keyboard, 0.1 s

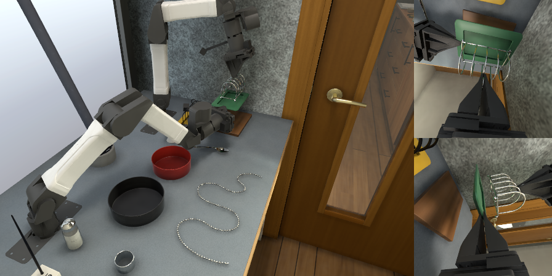R 68 539 994, 65 1 76, 0 -100 1, 3. L 106 435 1066, 31 94 -14, 41 0 91, 3. Camera 1427, 1 56 83, 100 -1 0

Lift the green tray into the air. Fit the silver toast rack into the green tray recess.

R> x3 L> x3
